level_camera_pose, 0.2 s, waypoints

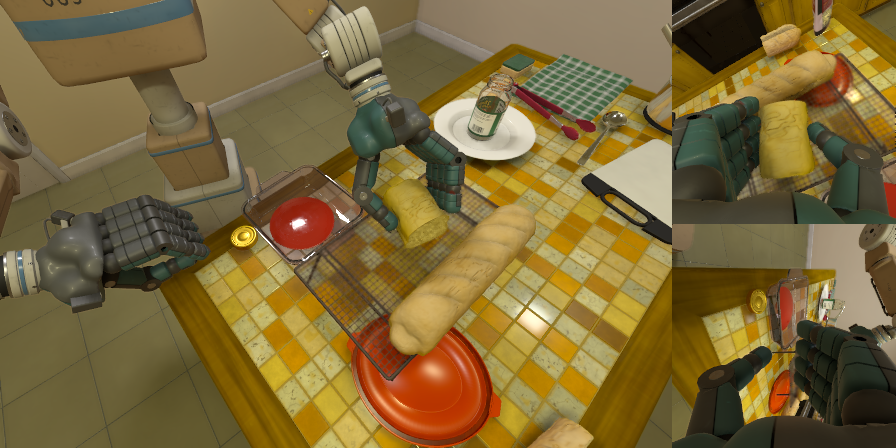R -280 444 274, 71 51 48, 42 -86 29, 34, tips 0 -32 180, 43 28 184, 14 28 184, -14 28 184, -43 28 184. L 113 408 324, 37 71 -60, -93 24 -29, 66, tips 0 48 180, 43 -45 183, 14 -45 183, -14 -45 183, -43 -45 183. Camera 588, -3 81 58, 100 4 0
R430611318571551548542414529034t500500500i500500500m500500500r500500500l500500500 L528602331537571440407524471066t500500500i500500500m500500500r500500500l500500500

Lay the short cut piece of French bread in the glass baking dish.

Ri500501500 L528602331537571440407524471062t500497500i500502500m500502500r500502500l500502500
